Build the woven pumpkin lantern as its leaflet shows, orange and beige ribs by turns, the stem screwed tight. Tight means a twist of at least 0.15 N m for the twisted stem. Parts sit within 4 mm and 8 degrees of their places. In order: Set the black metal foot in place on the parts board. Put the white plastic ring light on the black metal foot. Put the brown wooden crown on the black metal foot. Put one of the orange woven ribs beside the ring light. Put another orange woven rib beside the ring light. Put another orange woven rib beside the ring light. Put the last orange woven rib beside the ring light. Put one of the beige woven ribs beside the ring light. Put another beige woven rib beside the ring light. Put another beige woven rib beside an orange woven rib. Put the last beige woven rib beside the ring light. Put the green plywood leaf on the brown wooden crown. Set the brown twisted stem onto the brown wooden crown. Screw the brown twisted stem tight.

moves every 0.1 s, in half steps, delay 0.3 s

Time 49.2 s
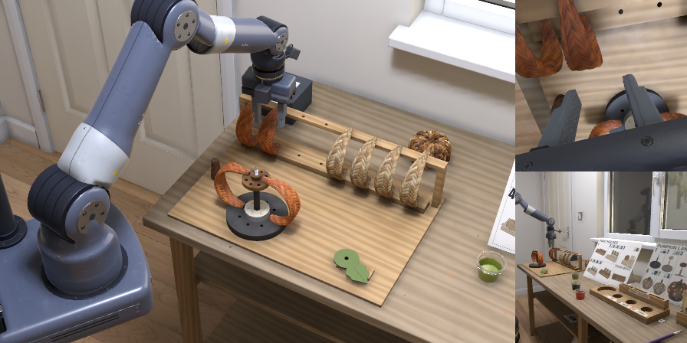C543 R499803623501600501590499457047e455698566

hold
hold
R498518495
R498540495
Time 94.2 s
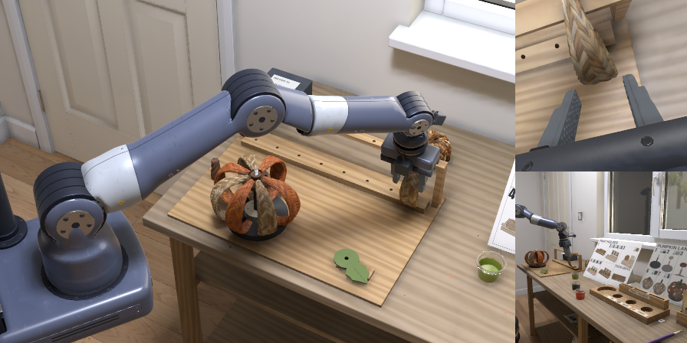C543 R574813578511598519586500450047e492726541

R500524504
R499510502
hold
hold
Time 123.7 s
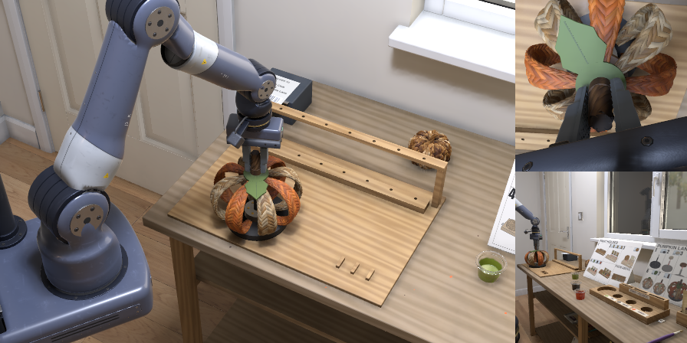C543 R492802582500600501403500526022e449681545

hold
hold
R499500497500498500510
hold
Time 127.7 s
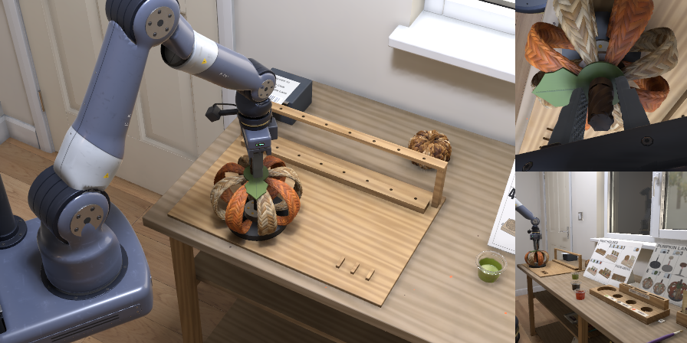C543 R492802582500600500480500598032e449681545

hold
R501498498500500500483
hold
hold
hold
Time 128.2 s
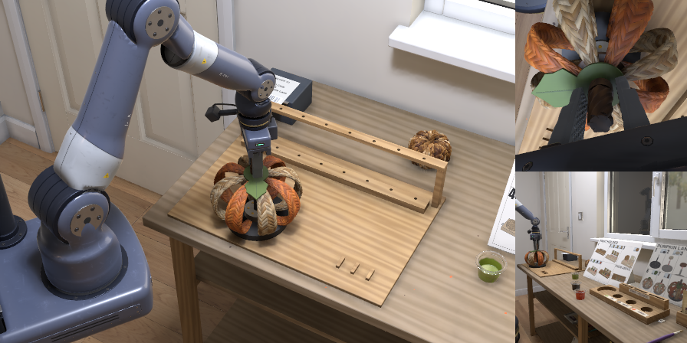C543 R492803582500600500481500598032e449681545

R498500499503514499500
R498500499503540499500
R498500499500570500490
R498500499500594500500
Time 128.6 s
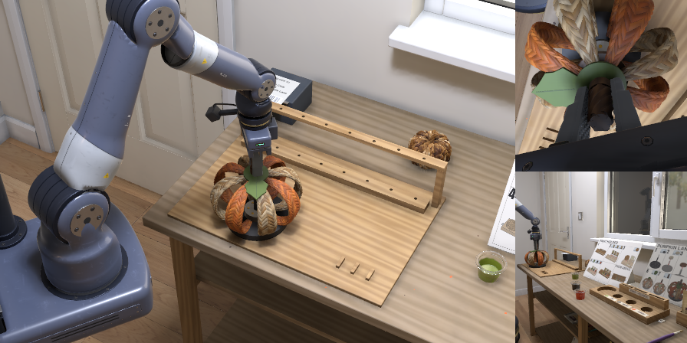C543 R492802582501600500482500598023e449681545

R498500499500606500500
R498500499500608500500
R498500499502610501500
R498500499502608501500
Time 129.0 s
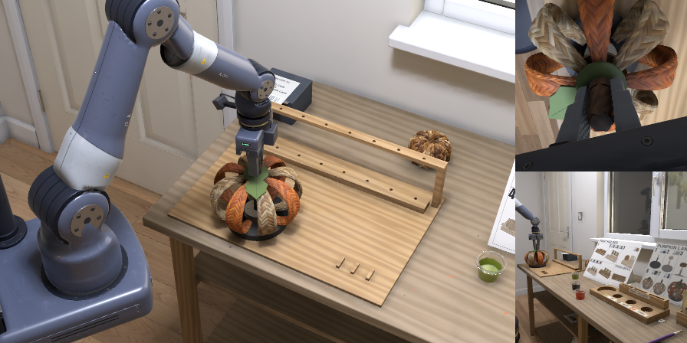C543 R492803582501600500538500592022e449681545

R498500499500612500500
R498500499500612500500
R500500500502608501500
R500500500502608501500
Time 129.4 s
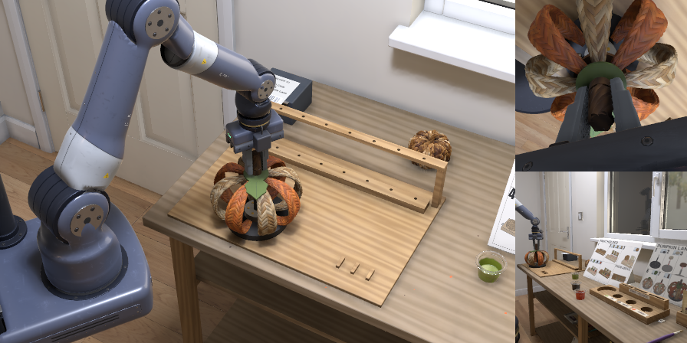C543 R492803582501600500594499534022e449681545

R500500500500610500500
R500500500500610500500
R500500500500612500500
R500500500501612498500
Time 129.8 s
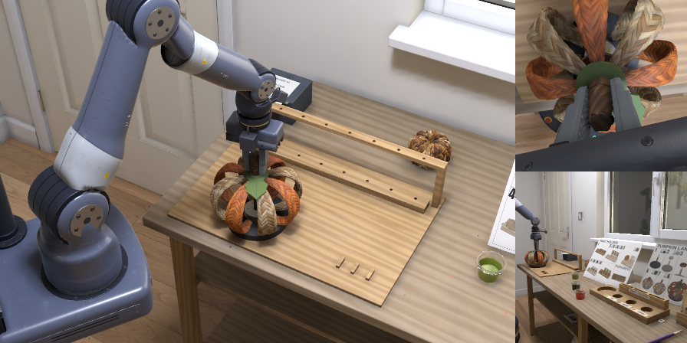C543 R492803582500600500589500454022e449681545

R500500500501608498500
R500500500500608500500
R501500498500608500500
R501500498500608500500
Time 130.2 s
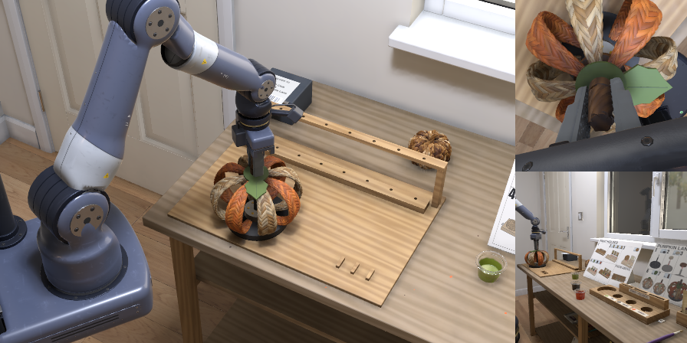C543 R492803582500600500524500403022e449681545

R501500498500612500500
R501500498501610498500
R501500498501608498500
R501500498500610500500
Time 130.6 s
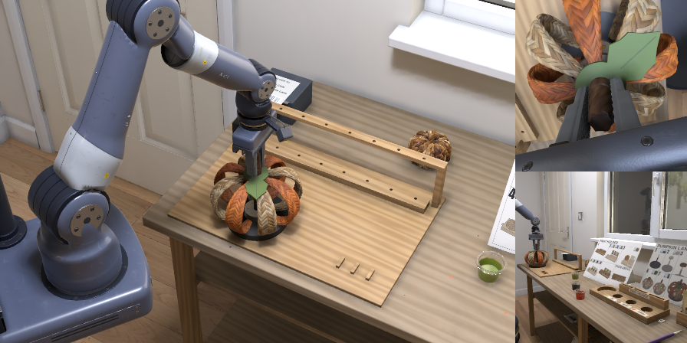C543 R492803582500600500445500417022e449681545

R501500498500610500500
R501500498500608500500
R499500497500600500500
R499500497500582500500
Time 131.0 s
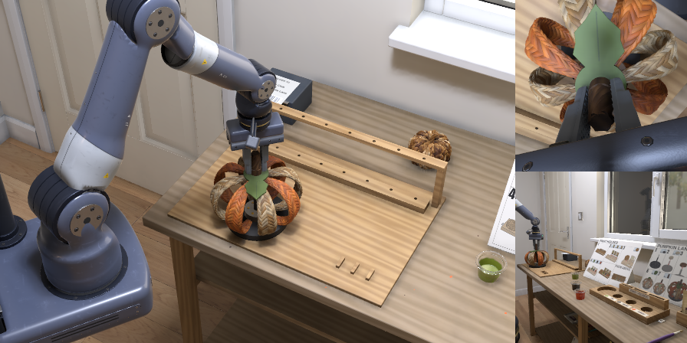C543 R492803582500600500401500485022e449681545

R499500497500556500500
R499500497500524500500
hold
hold
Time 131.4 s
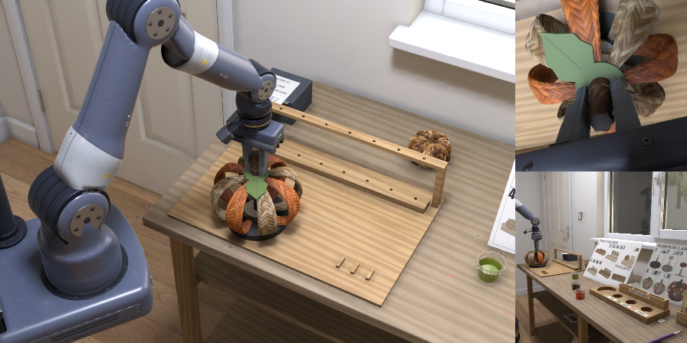C543 R492803582500600500414500550022e449681545

R499500497500500500510
hold
hold
hold
R500498500500494500500
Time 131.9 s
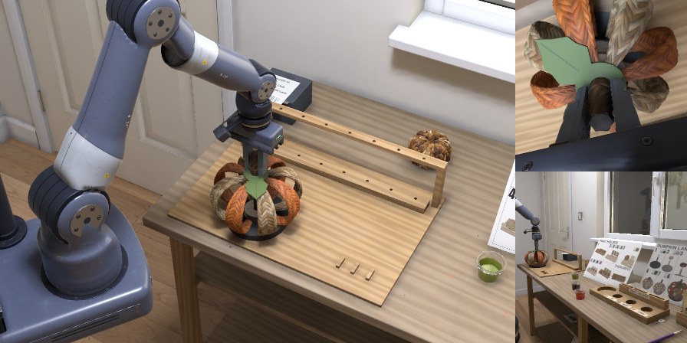C543 R492803582500600500417500556022e449681545

R500498500500472500500
R499498497501444498500
R499498497501418498500
R498498499500402500500
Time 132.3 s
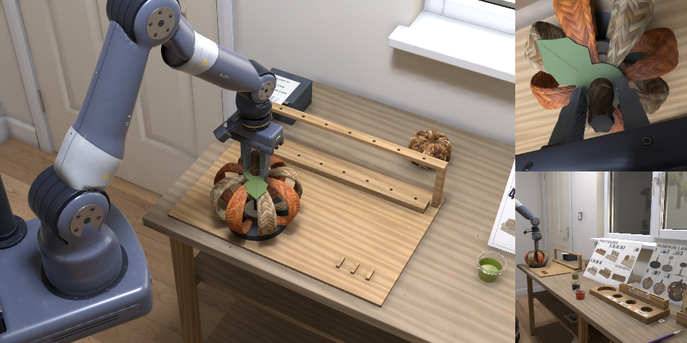C543 R492803582500600500416500554032e449681545

R500500500500394500500
R501500498500392500500
R499500497500388500500
R499498497500390500500
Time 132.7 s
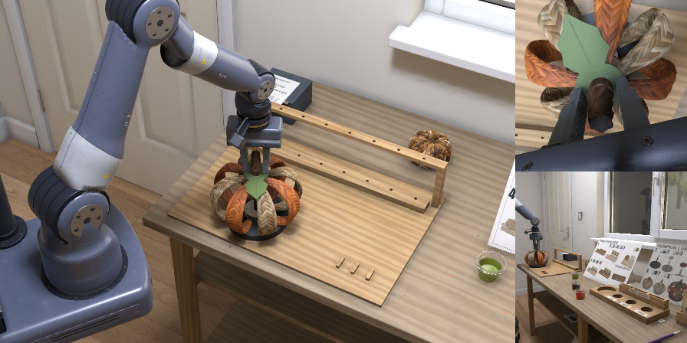C543 R492803582501600500400501499032e449681545

R499498497500392500500
R501498498500392500500
R500500500500390500500
R498500499500390500500
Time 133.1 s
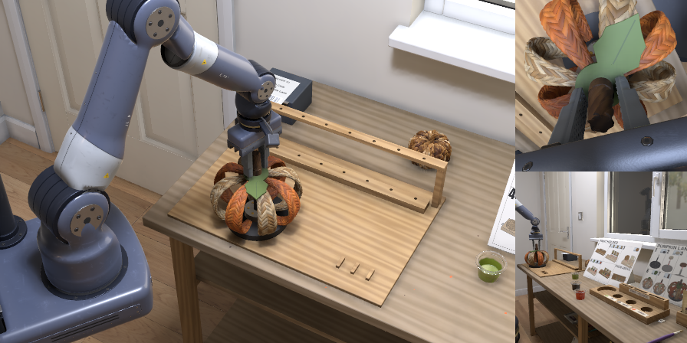C543 R492803582501600500433501425032e449681545

R498498499500390500500
R499498497500392500500
R499500497500390500500
R499500497500390500500
